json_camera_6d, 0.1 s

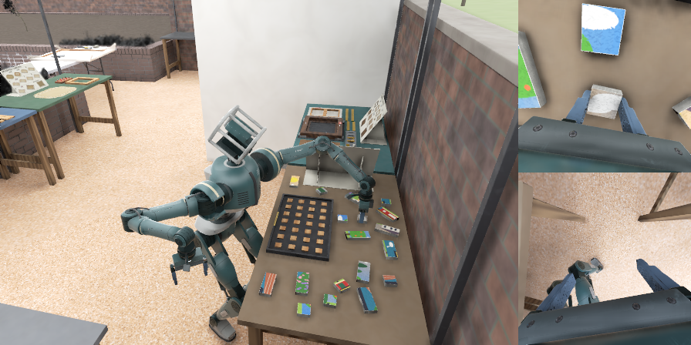R -273 416 1412, 1 86 51, -93 20 -32, 110. L 539 237 1859, 0 87 50, 28 -48 83, 49. Base. Camera 1983, -1 -86 -50
{"right": {"position": [-0.273, 0.416, 1.412], "rotation": [0.380, 0.471, -0.796, -0.925, 0.203, -0.321], "gripper": 0.110}, "left": {"position": [0.539, 0.237, 1.859], "rotation": [-0.960, -0.135, 0.244, 0.279, -0.478, 0.833], "gripper": 0.049}, "base": [0.000, 0.000, 0.000]}

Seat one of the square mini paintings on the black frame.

{"right": {"position": [-0.273, 0.416, 1.412], "rotation": [0.380, 0.471, -0.796, -0.925, 0.203, -0.321], "gripper": 0.110}, "left": {"position": [0.538, 0.229, 1.854], "rotation": [-0.960, -0.135, 0.244, 0.279, -0.477, 0.833], "gripper": 0.041}, "base": [0.000, 0.000, 0.000]}
